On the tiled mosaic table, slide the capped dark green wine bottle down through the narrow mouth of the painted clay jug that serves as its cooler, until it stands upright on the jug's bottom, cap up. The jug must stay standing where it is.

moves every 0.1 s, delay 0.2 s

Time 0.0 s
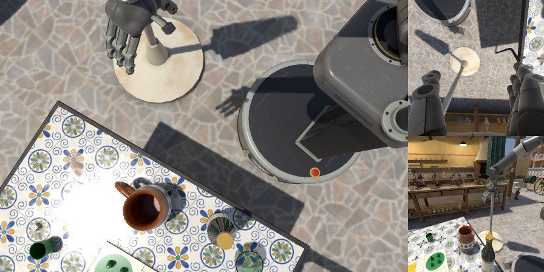C582 R468680336500600500433500426152t500408676i530590678m500590678r470590678e555563331

hold
Ri500503499r500503499
Ri500513494r500513494
Ri500520490r500520490
Ri500528483r500528483
Ri500522485r500522485
Ri500512491r500512491
Ri500506495r500506495
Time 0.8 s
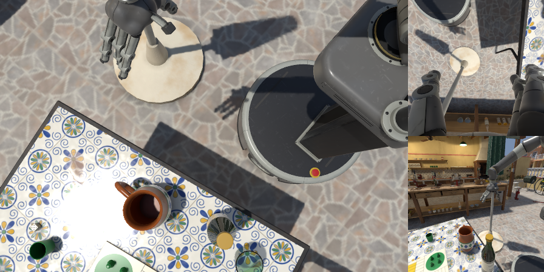C582 R468680336500600500433500426152t500407676i530620661m500590678r470620661e555563331

Ri500503497r500503497
Rt500501500m500499500
R503499494499501499500t500509500i500502498m500491500r500502498
R507499484497504497500t500512500m500488500
R512498471494507494500t500511500m500489500
R517497459492508492500t500509499m500490499
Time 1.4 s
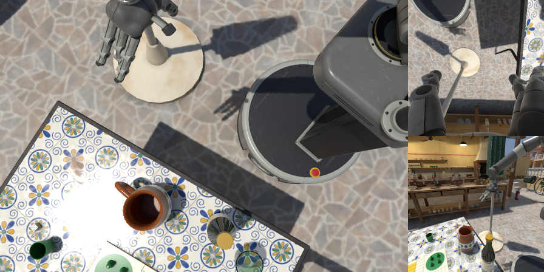C582 R470680333502600498431500428143t500415677i530621660m500582679r470621660e555563330

R519497454491510492500t500508499m500489499
R520497453490511491500t500507499m500489499
R521497453489510491500t500506500m500488500
R521497453488510492500t500507500m500487500
R520497453488510493500t500508500m500487500
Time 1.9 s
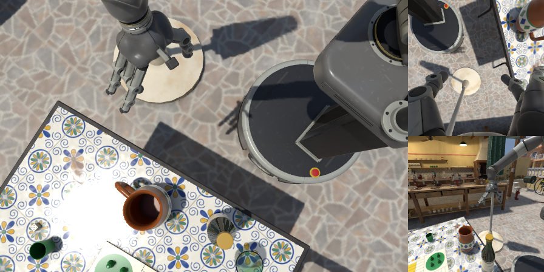C582 R482678305516596477418500443112t500427676i530622660m500563678r470622660e556562328

R521497454488511493500t500509500m500488500
R521497453488511494500t500509500m500488500
R521498453488510495500t500509500m500495500e506496495
R521498453487510495500t500509500m500495500e506496495
R520498454487511495500t500510500m500497500
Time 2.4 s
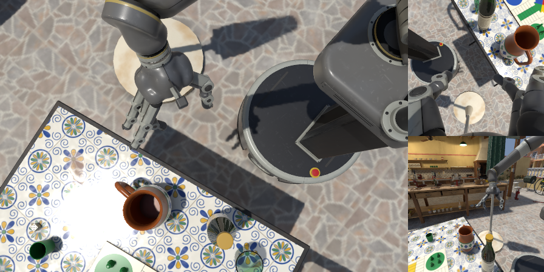C582 R494676278520586453408500461085t500439676i530622660m500547678r470622660e559560326

R521497455487511496500t500510500
R522497454487510496500t500510500
R522498453486510497500t500501500m500495500
R521498453486511498500t500508499i500500499m500484498r500500499
R519498458488510498500t500501500i500503497m500498500r500503497
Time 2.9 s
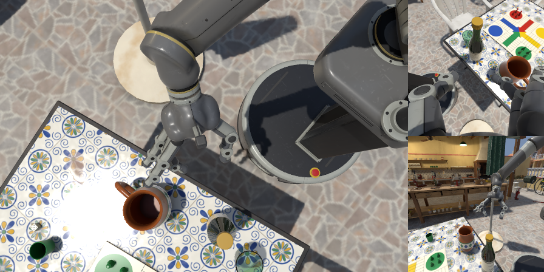C582 R505675254516572432403500478071t500450676i530622660m500544678r470622660e562558325

R517499465490509499500t500510499i500501499m500492499r500501499
R513500473491507500500t500502500i500505496m500509501r500505496
R509499480493505500500t500501500
R505499489496503500500
R502500496i500504496r500504496
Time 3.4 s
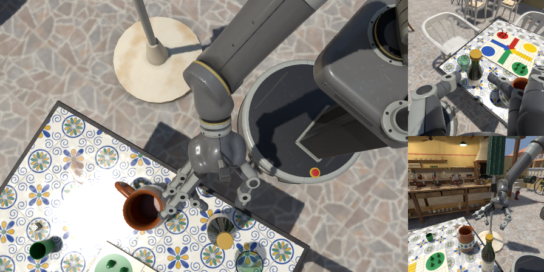C582 R513674235506558419400500492063t500455676i530621660m500541678r470621660e563558324

Ri500503497m500501500r500503497
hold
Rt500501500m500499500
R501502496t500509500m500491500
R501506490t500503500i500502498m500495500r500502498e495504492
R501511482t500510498i500499500m500485497r500499500
